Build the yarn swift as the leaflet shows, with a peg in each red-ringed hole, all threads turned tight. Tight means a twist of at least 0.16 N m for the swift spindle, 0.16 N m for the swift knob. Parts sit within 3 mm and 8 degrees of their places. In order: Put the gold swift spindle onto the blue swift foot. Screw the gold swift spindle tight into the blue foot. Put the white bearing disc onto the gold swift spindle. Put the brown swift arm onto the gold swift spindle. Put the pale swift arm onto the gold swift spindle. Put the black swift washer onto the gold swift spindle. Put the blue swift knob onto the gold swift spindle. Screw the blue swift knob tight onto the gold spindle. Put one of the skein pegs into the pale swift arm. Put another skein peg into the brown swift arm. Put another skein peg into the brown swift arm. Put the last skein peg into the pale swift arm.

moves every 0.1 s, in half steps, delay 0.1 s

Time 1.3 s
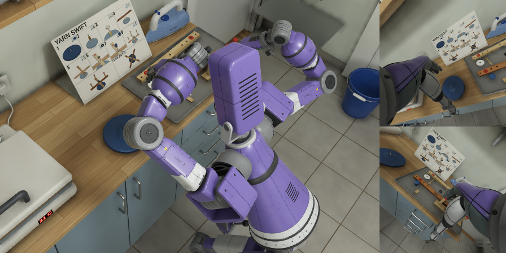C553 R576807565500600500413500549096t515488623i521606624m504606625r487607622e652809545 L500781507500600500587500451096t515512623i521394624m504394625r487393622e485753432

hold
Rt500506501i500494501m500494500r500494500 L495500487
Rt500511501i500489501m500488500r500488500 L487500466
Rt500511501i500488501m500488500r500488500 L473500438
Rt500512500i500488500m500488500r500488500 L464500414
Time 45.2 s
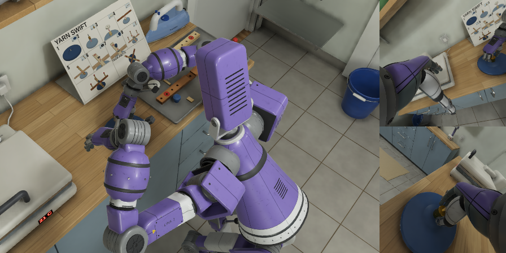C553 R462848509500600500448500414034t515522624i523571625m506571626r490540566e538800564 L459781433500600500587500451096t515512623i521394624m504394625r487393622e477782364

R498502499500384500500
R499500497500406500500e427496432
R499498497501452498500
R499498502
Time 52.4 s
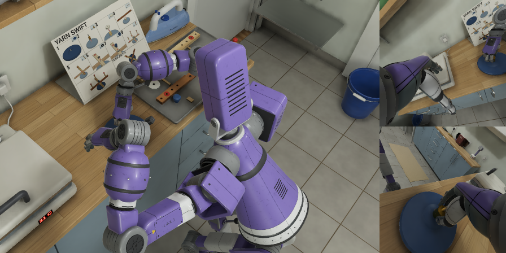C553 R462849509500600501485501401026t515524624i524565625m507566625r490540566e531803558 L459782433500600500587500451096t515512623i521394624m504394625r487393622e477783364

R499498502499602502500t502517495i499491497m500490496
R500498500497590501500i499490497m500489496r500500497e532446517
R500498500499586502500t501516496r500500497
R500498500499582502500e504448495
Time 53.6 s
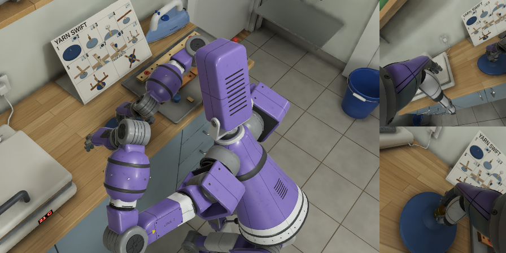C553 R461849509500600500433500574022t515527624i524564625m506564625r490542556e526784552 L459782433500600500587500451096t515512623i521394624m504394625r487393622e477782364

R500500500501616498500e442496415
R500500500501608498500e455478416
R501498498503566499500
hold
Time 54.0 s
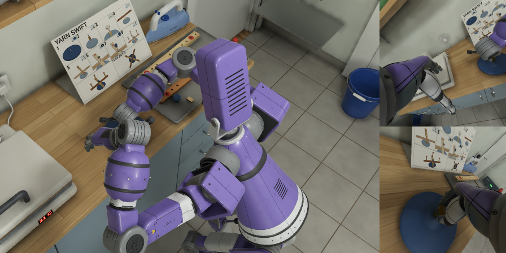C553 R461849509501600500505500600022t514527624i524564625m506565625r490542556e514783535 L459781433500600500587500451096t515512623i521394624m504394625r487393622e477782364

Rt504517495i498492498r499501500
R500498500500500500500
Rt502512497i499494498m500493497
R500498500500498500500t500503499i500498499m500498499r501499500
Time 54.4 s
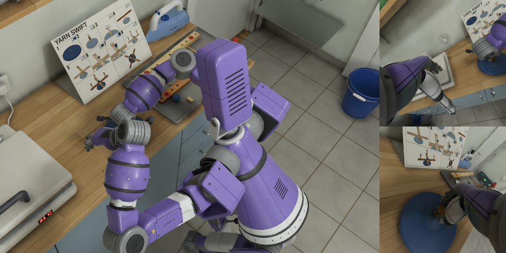C553 R462849509501600500509500600022t515527624i524564625m506565626r489543556e513783532 L459781433500600500587500451096t515512623i521394624m504394625r487393622e477782364

R500498500500494500500t499499500i501500500m500501500
R498498499500484500500t499499500i500501500m500501500
R499500497500468500500t499498500i500502500m500502500
R501500498500434500500t500498500i500502500m500502500e527476536
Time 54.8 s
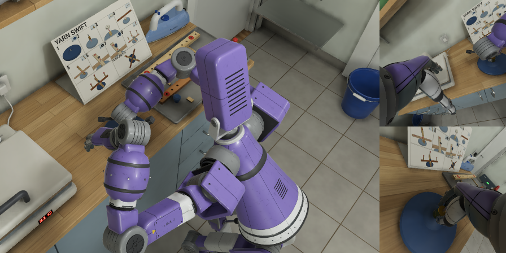C553 R461849509501600500501500600026t515525624i525566625m506567626r490542556e513783533 L459781433500600500587500451096t515512623i521394624m504394625r487393622e477782364

R502500501500402500500t500497500i500503500m500503500
R502500501500386500500t500498500e558478575
R503500499498382499500i500503500m500503500r500499503
R503500499498382499500i499502500r500499505e573500581
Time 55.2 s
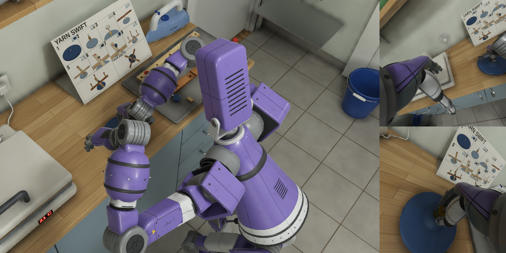C553 R461849509500600501437500577032t514522624i525569625m506570626r490542556e521778544 L459782433500600500587500451096t515512623i521394624m504394625r487393622e477783364

R502500501498382499500m500501499r500499505
R502500501497386501500t501500500r500499506e572512565
R502502501497392501500r500499505e560504547
R501500503497406501500
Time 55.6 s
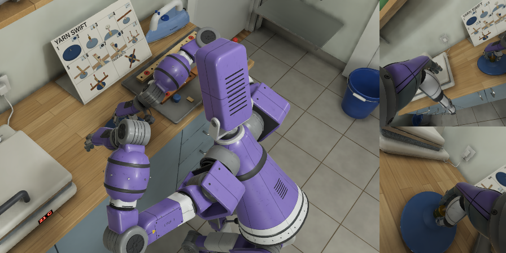C553 R462849509501600501401501514034t514522624i524570625m506571625r491541562e536779559 L459781433500600500587500451096t515512623i521394624m504394625r487393622e477782364

R498498504497420501500e523506517
R497500501497428501500
R497500501499428502500e500560515
R499500502500424500500e493598516 Le499500502
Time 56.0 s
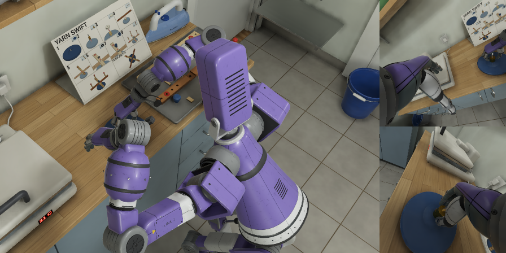C553 R462849509500600501414500448034t515522624i524571625m506572625r490540565e541781563 L459781433500600500587500451096t515512623i521394624m504394625r487393622e477782364

R500500504500420500500e479606502
R498502504500410500500
R500504500500398500500
R499502497500390500500
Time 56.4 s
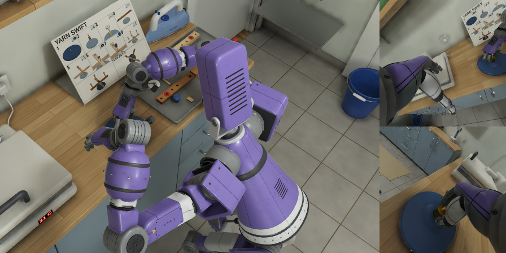C553 R462849510499600500460500408034t515522624i524571625m506572625r490540565e538800564 L459781433500600500587500451096t515512623i521394624m504394625r487393622e477782364

R498500499500388500500
R499500497501416498500
R499500497503462499500
hold
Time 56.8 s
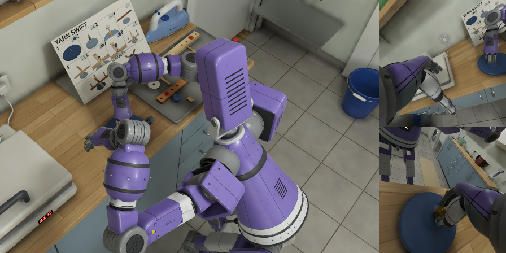C553 R462849509500600498525499403034t515522624i524571625m506572625r490540565e523804551 L459782433500600500587500451096t515512623i521394624m504394625r487393622e477782364

R501500503
Ri500499500m500499500
R500500500500502500500t500504500i500495500m500496500
R500500500500504500500m500496500
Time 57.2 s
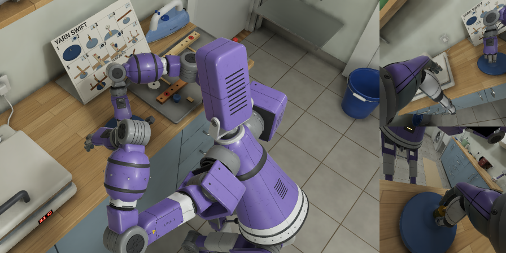C553 R462849509500600500526500403033t515522624i524570625m506571625r490540565e522804550 L459781433500600500587500451096t515512623i521394624m504394625r487393622e477782364

R500500500500504500500t500504500i500495500m500496500
R500500500500504500500t500499500i500495500m500496500
R500500500500510500500i500498500m500496500
R499500502500516500500i500501500m500495500
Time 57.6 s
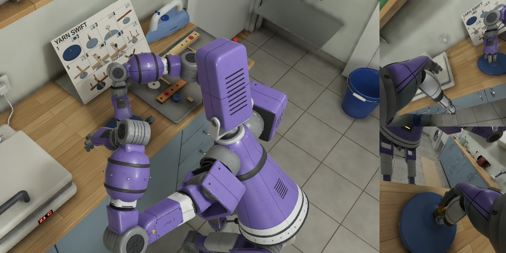C553 R462849509500600499523500403026t515524624i524564626m506566625r490540565e523804550 L459781433500600500587500451096t515512623i521394624m504394625r487393622e477782364

R499500502500546500500t500502500i500498500m500499500e534492537
R499502502502586501500t501509498i499494498m500496498r500500499
R501500503500610500500t501516496i499491497m499493496r500500497
R499498502499608502500t502518495i498489497m499491496e567470550
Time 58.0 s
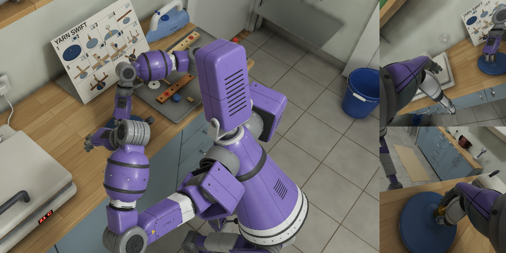C553 R462849509500600501480501402024t515526624i524564625m507565625r491540565e530803558 L459782433500600500587500451096t515512623i521394624m504394625r487393622e477783364

R499498502497604501500t502516496r500500497e554446535
R499498502497594501500i498489497m500491497r500500497
R499498502499586502500t502516496
R499498502499584502500r500500497e506448496
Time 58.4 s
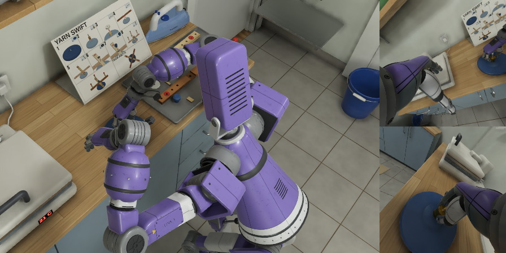C553 R462849509500600500421501439022t515527624i524564626m506565625r491540561e541794565 L459782433500600500587500451096t515512623i521394624m504394625r487393622e478782364

R499498502499582502500
R499498502500584500500r500501497
R499498502500592500500
R500498500500608500500e444482455
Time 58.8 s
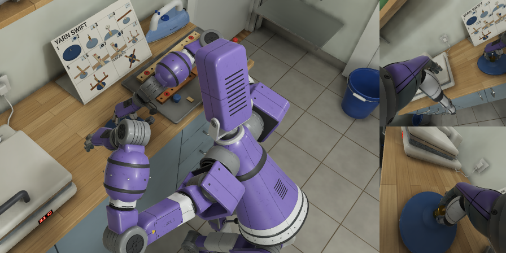C553 R462849509500600500400500494022t515527624i524564626m506565625r490541557e540787564 L459781433500600500587500451096t515512623i521394624m504394625r487393622e477783364

R498498499502616501500r499501499
R497498501502618501500e425488429
R499498502500620500500
R500498500500616500500r500501499e432508421
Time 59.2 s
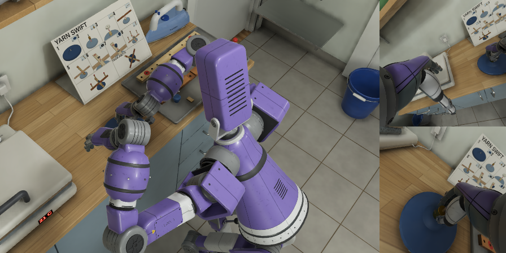C553 R461849509500600500422500562022t515526624i524563626m506564625r490542556e527784552 L459781433500600500587500451096t515512623i521394624m504394625r487393622e477782364

R500500500501618498500e438502415
R500500500501614498500e448482411
R501498498503578499500e470478436
R501498498502534501500
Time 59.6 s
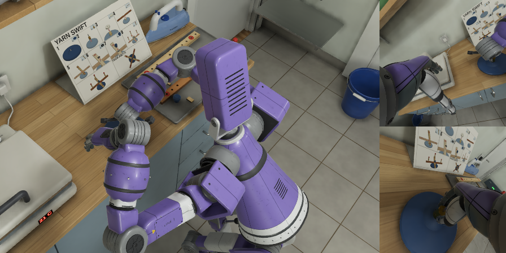C553 R461849510500600500502500600022t514526624i524563625m506564625r490543555e514784536 L459782433500600500587500451096t515512623i521394624m504394625r487393622e477782364

Rt504517495
hold
hold
hold
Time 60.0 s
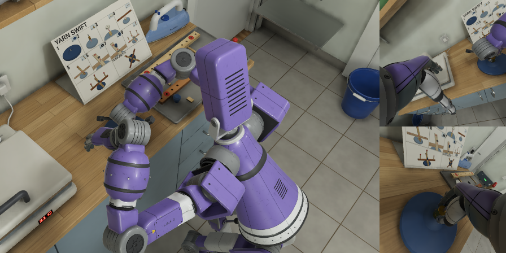C553 R461849510500600500509500600022t514527624i524563626m506564625r490543555e513783532 L459781433500600500587500451096t515512623i521394624m504394625r487393622e477782364

R498498499
hold
R499496497
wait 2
R499498497500498500500t502510498i499494498m500495498
R498498499500494500500t500502500i500499500m500499500
R499498497500486500500t500499500i500501500m500501500
R499498497500472500500t500499500i500501500m500501500
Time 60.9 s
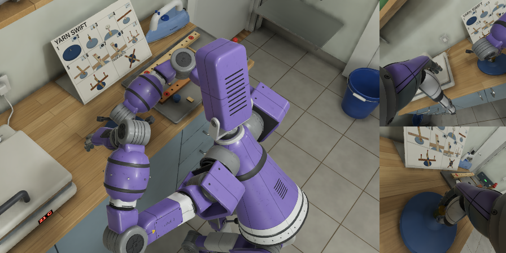C553 R461849509500600501508499600023t514527624i524564626m506565625r490543555e513783532 L459781433500600500587500451096t515512623i521394624m504394625r487393622e477782364

R501498498498438499500t500498500i500501500m500502500e524482535
R500500500498404499500t500497500i500502500
R503500499500386500500t500496500i500504500m500503499e558474575
R503500499500382500500t500498500
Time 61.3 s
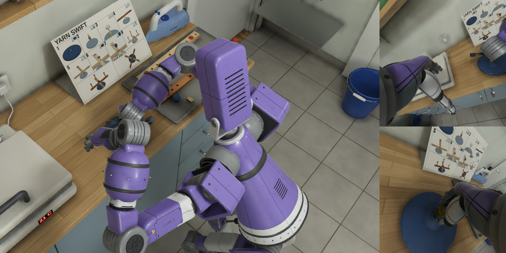C553 R461849509500600500476500597027t514525624i524566626m506568626r490543555e518780539 L459781433500600500587500451096t515512623i521394624m504394625r487393622e477782364

R503498499500382500500i500504500r500499502e573496581
R502500501498384499500t501500500r500499505
R504502502498386499500i499501499r500499505e573512568
R503502503497388501500r500499506e563504550
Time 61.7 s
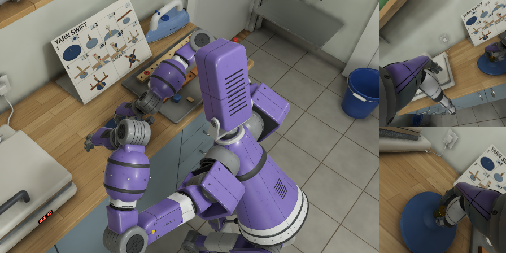C553 R462849509501600501411500546034t514522624i524571626m506571625r490542557e531779555 L459782433500600500587500451096t515512623i521394624m504394625r487393622e477783364

R501500503497402501500r500499505
R499498502497418501500r500499504
R497500501497426501500r500500503
R497500503497426501500e505556518
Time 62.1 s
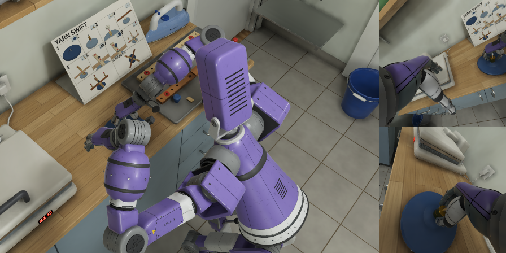C553 R462849509500600501404500474034t515522624i523571625m506571625r490541564e541780563 L459781433500600500587500451096t515512623i521394624m504394625r487393622e477782364

R499500502498424499500r500500501e493588515 Le500500500
R499500502500422500500e481604503
R499502502500412500500
R499502502500400500500
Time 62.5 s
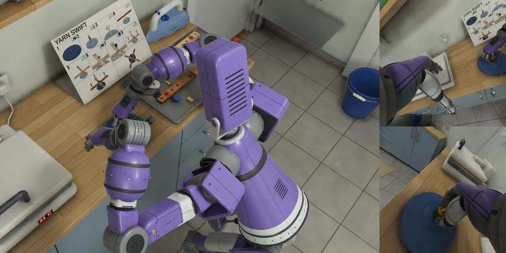C553 R462848509500600500437500423034t515522624i523571625m506571625r490540566e540796565 L459781433500600500587500451096t515512623i521394624m504394625r487393622e477782364

R500502500500390500500
R498502499500384500500
R499500497500412500500
R499498497503456499500
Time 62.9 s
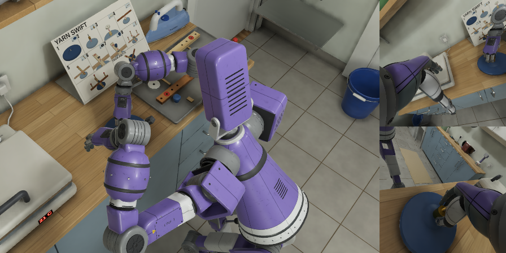C553 R462849510499600499507499400034t515522624i523571625m506571625r490540566e526804554 L459781433500600500587500451096t515512623i521394624m504394625r487393622e477782364

hold
hold
hold
R500502500500500500500
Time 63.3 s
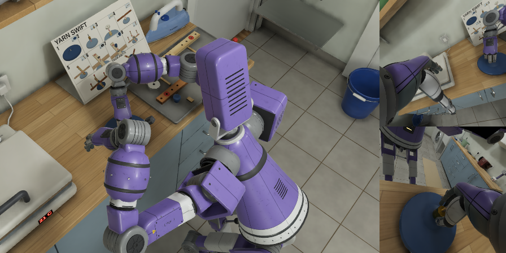C553 R462848509500600499526500403034t515522624i523571625m506571625r490540566e522804550 L459781433500600500587500451096t515512623i521394624m504394625r487393622e477782364

Rt500503500i500498500m500497500
R500500500500502500500t500505500i500496500m500495500
R500500500500504500500
R500500500500506500500t500501500i500496500m500495500
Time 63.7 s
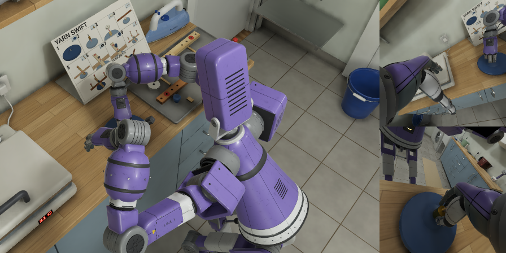C553 R462849509500600499526500403029t515524624i523569625m506568625r490540566e522804550 L459781433500600500587500451096t515512623i521394624m504394625r487393622e477782364

R500500500500506500500t500499500i500496500m500495500
R500500500500512500500i500496500m500501500
R500500500500524500500i500496500m500501500e517492521
R499500502502556501500t501503500i500501500m500498499
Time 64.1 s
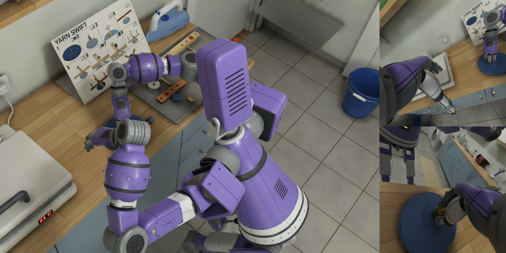C553 R462849509500600500520500402026t515524624i523565625m506565626r490540566e523804551 L459781433500600500587500451096t515512623i521394624m504394625r487393622e477782364

R499500502502584501500t501514497i499496499m500492498r500500498
R499500502499598502500t502524493i498490496m499487495r500500497
R499500502497600501500t503530489i498484495m499484493r500500497e564472548
R500498500497596501500i498485495m499484493r500500497
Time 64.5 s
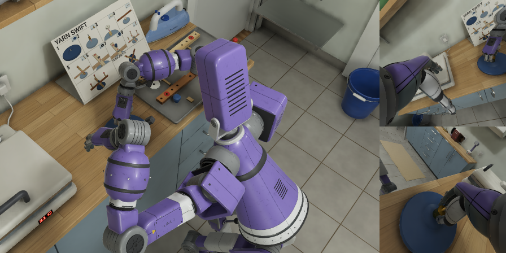C553 R462849509500600501468501405023t515527624i523565625m506565625r490540564e534803561 L459781433500600500587500451096t515512623i521394624m504394625r487393622e477783364

R500498500499588502500i498485495m499484493r500500497
R500498500499586502500r500500497
R500498500500584500500m500484493r500501497e508474501
R500500500500588500500
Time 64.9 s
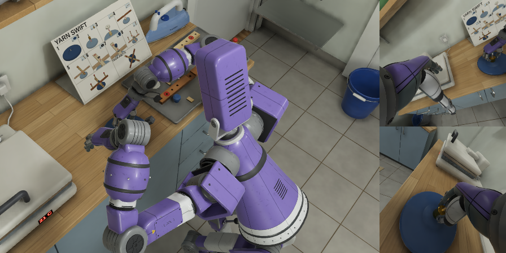C553 R462849509500600501417500444021t514528624i524564625m505564625r490540561e542794566 L459781433500600500587500451096t515512623i521394624m504394625r487393622e477783364

R500500500500596500500r500501497
R500498500499588502500
R500498500499566502500e469488477
R500498500500544500500r500501499
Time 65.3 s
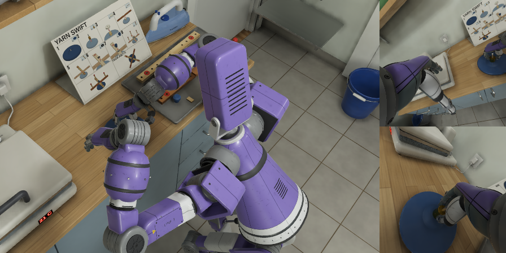C553 R462849509500600500400500504021t514528624i524564625m507564625r490542557e538792563 L459782433500600500587500451096t515512623i521394624m504394625r487393622e477782364

R500498500501534498500t504527490i498486495
R500498500501532498500t503520494i498490497m499488495r500501499
R500498500502530501500
R500498500502530501500
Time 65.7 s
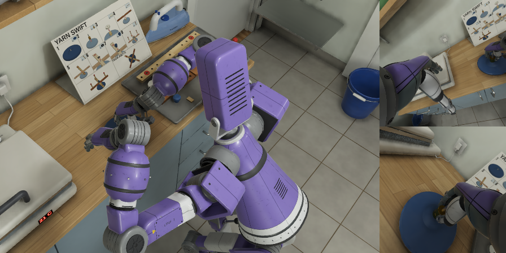C553 R462849509500600500406500533022t515527624i524564625m506564625r490543556e533790560 L459781433500600500587500451096t515512623i521394624m504394625r487393622e477782364

R500498500500530500500
R500498500500532500500
R500498500500532500500
R498498499500532500500e476496476
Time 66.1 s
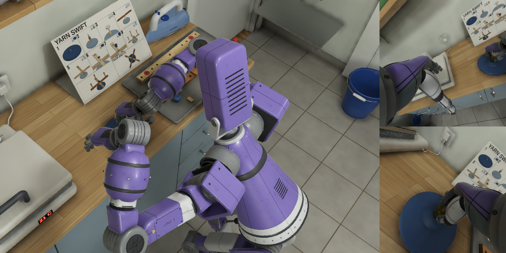C553 R462849509500600500415500553022t515527624i523564625m506564625r490543556e529791556 L459781433500600500587500451096t515512623i521394624m504394625r487393622e477782364

R500498500500530500500
R500498500500530500500t503522493i499489497m500487495
R500498500501530498500
R498498499501532498500t502521494m500488496
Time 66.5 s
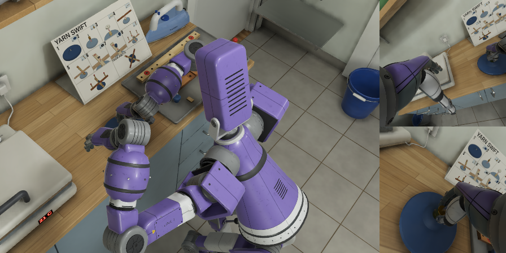C553 R462849509500600500429500571022t515527624i524564625m506564625r490543556e525791552 L459781433500600500587500451096t515512623i521394624m504394625r487393622e477782364

R498500499502532501500i498490497m499488495e480494476
R500500500502530501500t503524492i498489496m499487494
R500498500500530500500
R500500500500532500500t504521493i498491497m499488495
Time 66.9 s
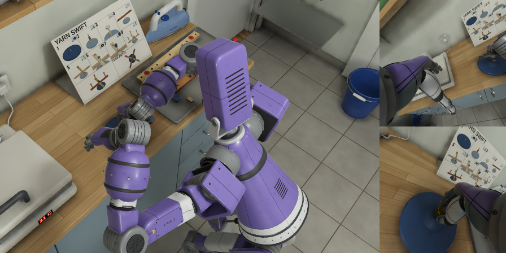C553 R461849510500600501447499585022t514526624i524563625m506564626r490543556e521790547 L459781433500600500587500450096t515512623i521394624m504394625r487393622e478782364

R500498500500532500500e483488475
R498498499500530500500e484476473
R498498499500530500500e488476473
R500498500500532500500t504523493i499490497
